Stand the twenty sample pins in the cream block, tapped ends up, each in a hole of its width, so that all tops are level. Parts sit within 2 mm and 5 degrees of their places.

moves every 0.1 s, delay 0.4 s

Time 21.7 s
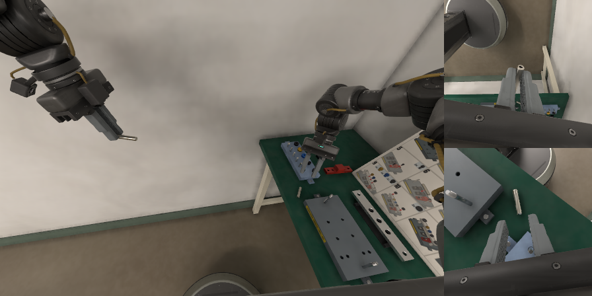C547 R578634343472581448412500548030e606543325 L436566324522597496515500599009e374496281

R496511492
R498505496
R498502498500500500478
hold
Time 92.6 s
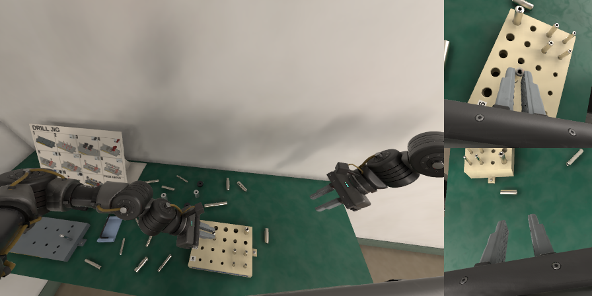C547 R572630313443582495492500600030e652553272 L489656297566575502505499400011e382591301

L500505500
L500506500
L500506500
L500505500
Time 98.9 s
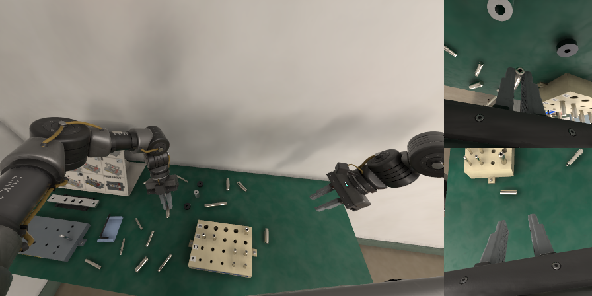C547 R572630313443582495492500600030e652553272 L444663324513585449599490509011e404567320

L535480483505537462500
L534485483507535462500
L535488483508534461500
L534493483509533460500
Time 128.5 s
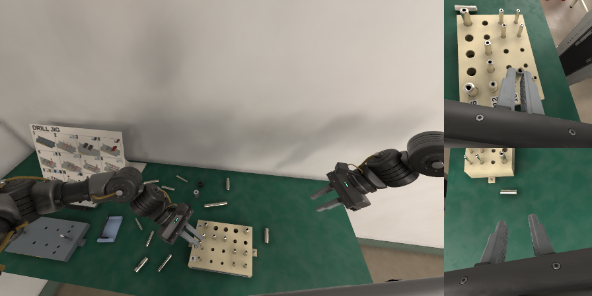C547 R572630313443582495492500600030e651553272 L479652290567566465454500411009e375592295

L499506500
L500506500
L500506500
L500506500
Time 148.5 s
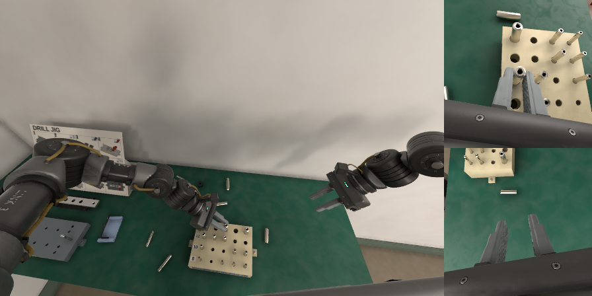C547 R572630313443582495492500600030e652553273 L501662305568570478470499405015e400581315

L500501500
hold
hold
L500500500
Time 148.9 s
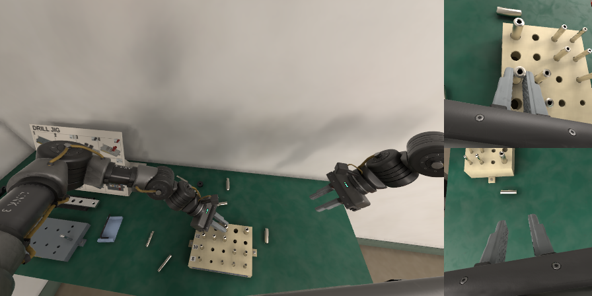C547 R572630313443582495492500600030e651553273 L501664305568570478470499405015e400582315

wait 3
R500500500500500500506 L500500500500500500510
L500500500500500500507
hold
hold
R498502500499501500500 L499497500
R492508501496505499500 L495488501
R487514503490511498500 L489480503502501500500
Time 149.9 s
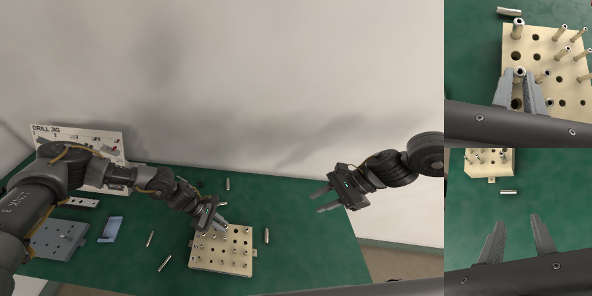C547 R572630313443582495492500600036e651553273 L501664305568570478470499405022e400582315

R485516503480522496500 L482476502506505499500
R487515503473532493500 L474476501513512498500
R489513501469537491500 L465477499524522495500
R491511501469538490500 L458478497533530494508e465468489
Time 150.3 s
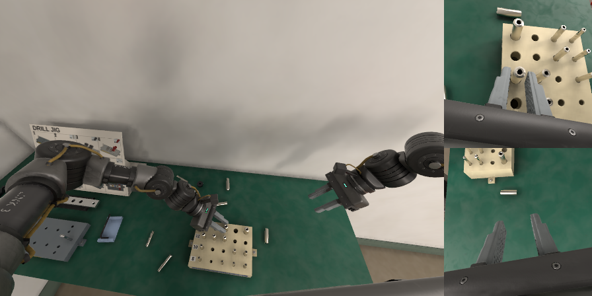C547 R571631313443582495493501600036e651554274 L500664305568570478470499405022e399581315

R491510500469539490500 L455481496537535494500e464467486
R492510500469539488500 L455483497538536494500e465469483
R492509500470539487500 L456485497538537495500e462480476
R493509500471538486500 L456487497537537496500e459487470
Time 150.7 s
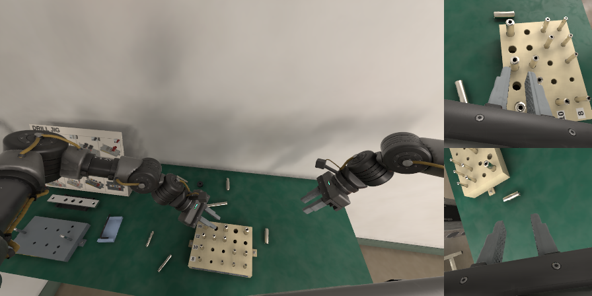C547 R566637314446584489526529592036e646556284 L492654306567572480460512409022e390572313

R493508500472539485500 L454487497537537497500
R493509500472539484500e484502522 L454488496537538498500
R493508500473539483500 L454488496536538499500e463491460
R494508501474539482500 L453489496536538500500e463492455
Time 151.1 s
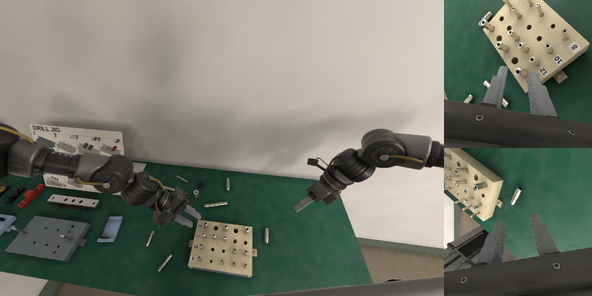C547 R562642314451585479575553541036e641558293 L473646305565575487427556461030e375560306

R495508500474539480500 L449489496535539501500
R494507500475538479500 L447487496535539501500
R494507500476538479500 L444486495535539502500
R494508500476539478500 L442485495533538503500e472496437
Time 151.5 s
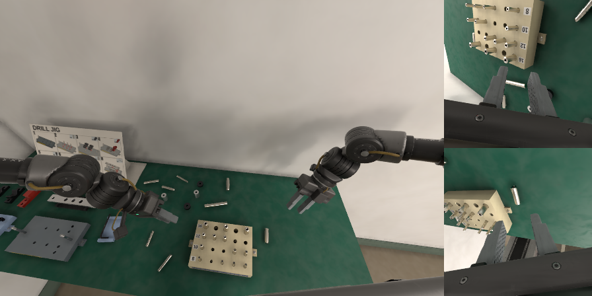C547 R560645314457585471590538477036e635559302 L455641303562578494427560531030e360555292

R494508499477539477500 L444485495527533503500e479498442
R494508500478539475500 L450486496521525503500e485498449
R494508501479538474500 L462489497512514502500
R494508501480537474500 L475493498
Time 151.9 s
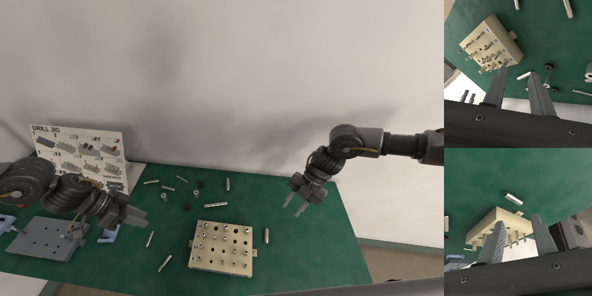C547 R558648314462585464573503431036e629562308 L436637302560580500453535581030e346551270

R494508501480537473500 L488496500
R494508501481537472500
R493509501482537471500e476503516
R493509500483537470500e476500516
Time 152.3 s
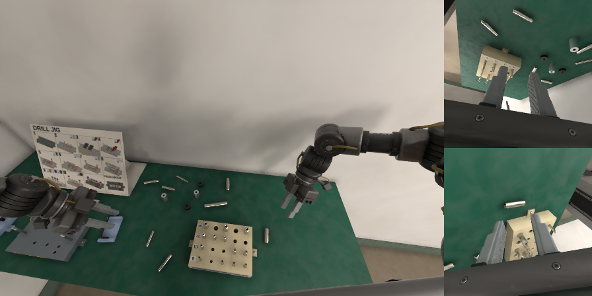C547 R555652315469584455515457411036e622565314 L414631300557582505491500600030e339551250

R493509500484537469500e475496516
R492509501485536468500e473500515
R492510502486535467500e470501515
R491511501487534467500e471507512
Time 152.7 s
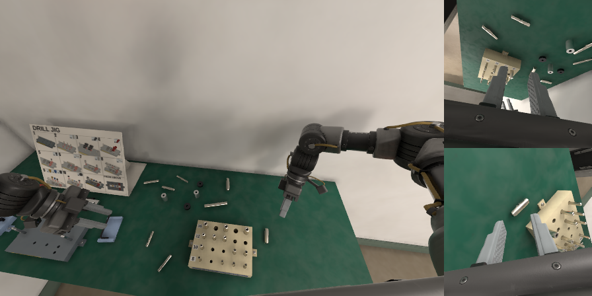C547 R552655315476581447453442433036e613569320 L411630299557582505491500600030e338550247

R491511502489532469500e473511510
R489512501491527473500e473510508
R488514502494516484500e474507508
R489513502497507492500
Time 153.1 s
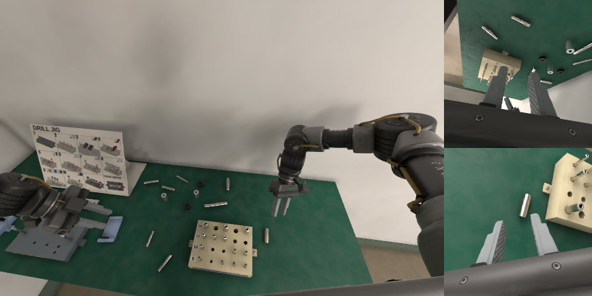C547 R549658315483578440409464479036e602569326 L411630300557582505491500600030e339550247

R493508502500502498500
hold
hold
hold
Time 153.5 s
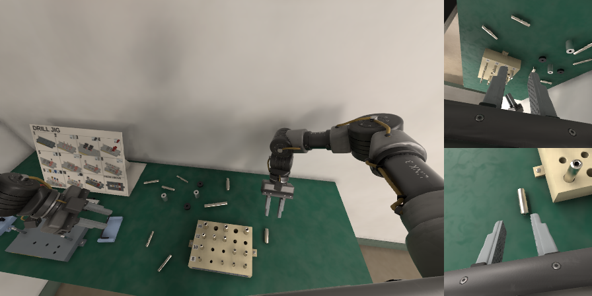C547 R545663316488575435401498516036e591572329 L411630299557582505491500600030e339550247

hold
R498513489500499500492
R495525479
R495529474
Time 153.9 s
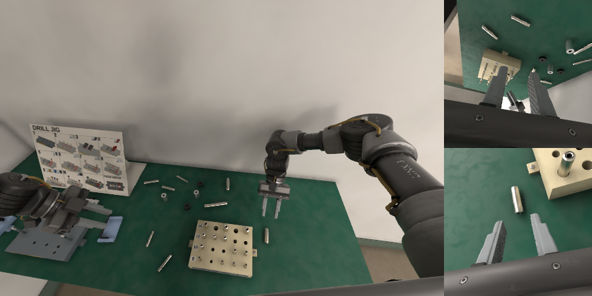C547 R543665316488575435402500518036e589573330 L411630299557582505491500600030e339550247

R497523480
R498517485
R498511490
R499506495
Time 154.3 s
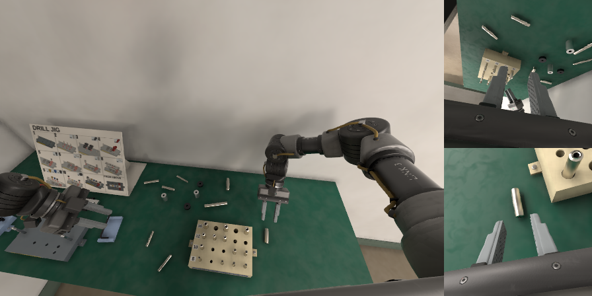C547 R543668313489575435401500517035e589577329 L411630299557582505491500600030e339550247

R500502499500500500472
R500501500
hold
hold
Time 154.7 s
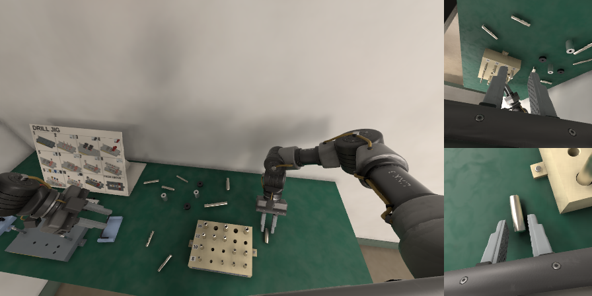C547 R541677306489575435401500517028e589583327 L411630299557582505491500600030e339550247

hold
hold
R498486499
R496471499501497503500e509480504
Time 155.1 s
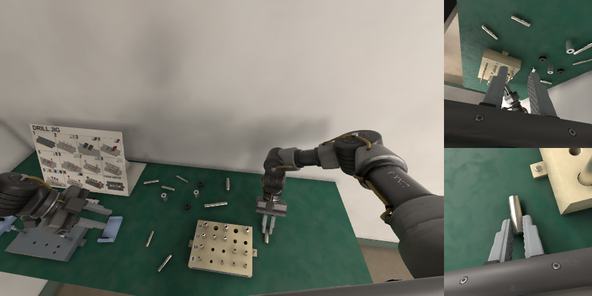C547 R541678305489575435401500517015e589584327 L411630299557582505491500600030e339550247

R490455500503487515500e513469506
R486450499504476527500
R482454499506468535500
R482463499507466538500
R481472499509465540500 L500500500
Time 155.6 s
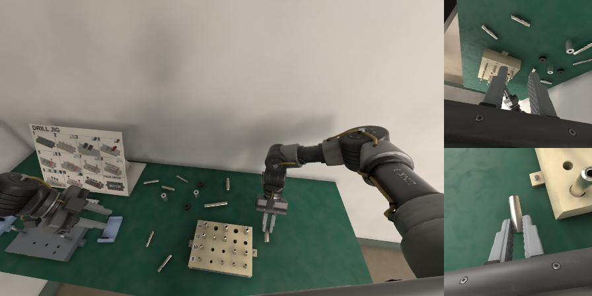C547 R540671305489576436401497514015e590580327 L411630299557582505491500600030e339550247

R481478500510465539500
R482483500512465539500e502488501
R482487499513466539500e501491502
R482490499515467539500e502493501
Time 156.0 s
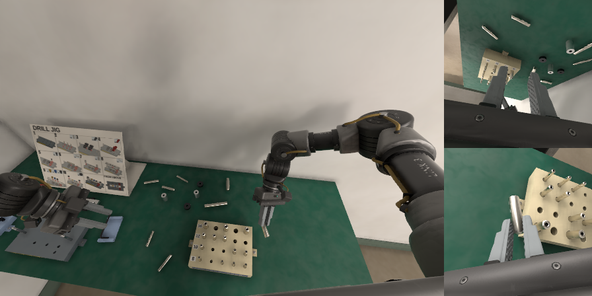C547 R533654305480574436417453471015e595569329 L411630299557582505491500600030e339550247

R481492499516467539500
R482494500517467538500
R482498499518467538500
R482502500519469537500
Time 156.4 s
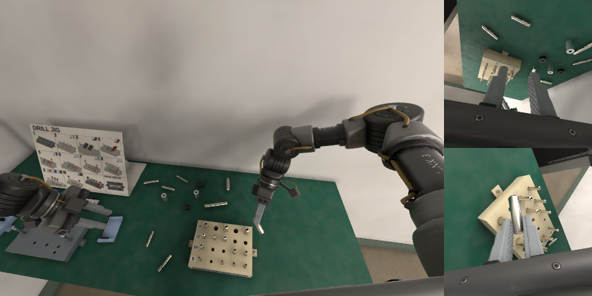C547 R527648305472572437465431437015e597564329 L411630299557582505491500600030e339550247

R482506500520470537500
R482513500520471535500e494508501
R484519499518476529500e489511503
R489522500511485518500
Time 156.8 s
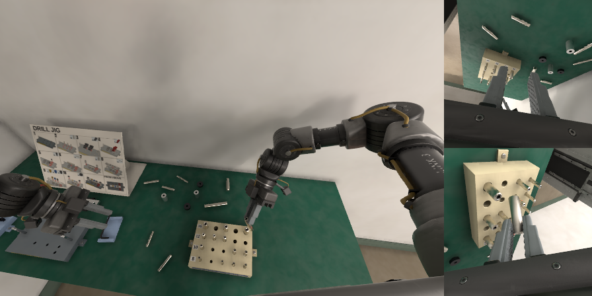C547 R518646304462569438540452422015e596564329 L411630299557582505491500600030e339550247

R493521500
R497514500
hold
hold
